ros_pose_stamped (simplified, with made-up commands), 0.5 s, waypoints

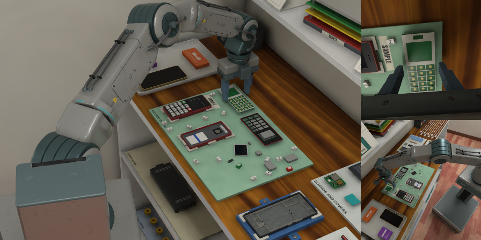R 531 -486 37, 0 0 -100, 28 -96 0, 64. Base. Camera -818 -54 1094, 76 -15 -64, -19 -98 0
pose: {position: {x: 0.5309, y: -0.4856, z: 0.0373}, orientation: {x: -0.990, y: -0.140, z: -0.001, w: 0.000}}
gripper: {position: 0.0636}
base: {forward: 0.0000, left: 0.0000, turn_left: 0.000}

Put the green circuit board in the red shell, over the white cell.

pose: {position: {x: 0.5309, y: -0.4857, z: 0.0268}, orientation: {x: -0.990, y: -0.139, z: -0.001, w: 0.000}}
